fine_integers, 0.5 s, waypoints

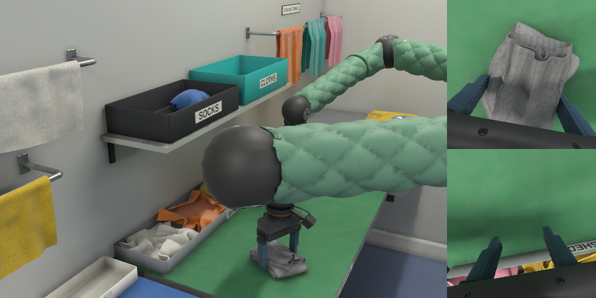R 688 -145 103, 9 0 -100, 0 100 0, 60. L 580 189 14, 0 0 -100, 43 90 0, 94. Base. Camera 206 1148 684, 46 -82 -34, -88 -48 -1
68766,-14497,10292,10,30481,-35,6007,58046,18925,1360,6843,30635,-20,9411,0,0,0

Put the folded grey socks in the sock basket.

68773,-14486,10288,8,30481,-46,6006,58024,18957,1189,6830,30639,-34,8724,-2,-6,-1
